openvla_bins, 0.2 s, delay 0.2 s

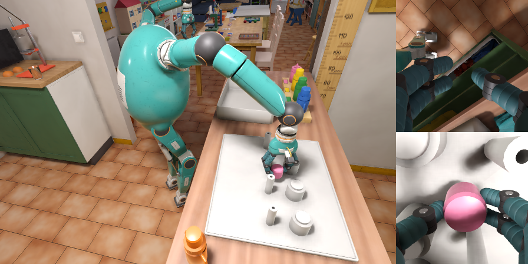R 286 134 765, 7 79 60, -100 6 3, 31, tips 0 -23 144, 12 25 146, -12 25 146. L -59 -649 1473, 5 80 60, 85 -35 39, 19, tips 0 19 145, 12 -17 147, -12 -17 147. Base. Camera 1475, -6 -79 -61

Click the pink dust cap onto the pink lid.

125 95 103 128 128 128 33 128 128 128 128 128 128 128 128 128 128 128 128 128 128 128 37 128 128 128 128 128 128 128 128 128 128 128 128
